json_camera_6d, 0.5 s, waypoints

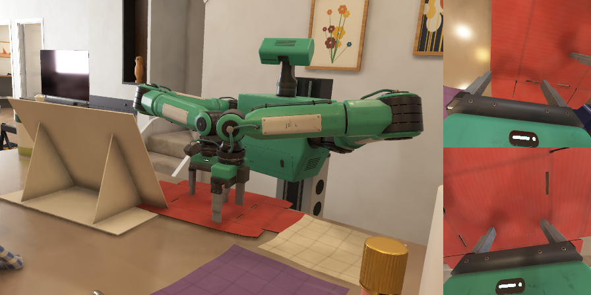R -38 136 1076, -6 98 19, -89 -14 44, 100. L 17 151 910, -3 97 24, 47 -20 86, 110. Base. Camera 1286, 6 -98 -20
{"right": {"position": [-0.038, 0.136, 1.076], "rotation": [-0.459, 0.145, -0.877, -0.887, -0.140, 0.441], "gripper": 0.100}, "left": {"position": [0.017, 0.151, 0.910], "rotation": [-0.882, -0.144, 0.448, 0.469, -0.201, 0.860], "gripper": 0.110}, "base": [0.000, 0.000, 0.000]}

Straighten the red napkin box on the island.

{"right": {"position": [-0.040, 0.149, 1.079], "rotation": [-0.461, 0.152, -0.874, -0.886, -0.140, 0.443], "gripper": 0.100}, "left": {"position": [0.019, 0.145, 0.912], "rotation": [-0.883, -0.144, 0.448, 0.469, -0.202, 0.860], "gripper": 0.110}, "base": [0.000, 0.000, 0.000]}
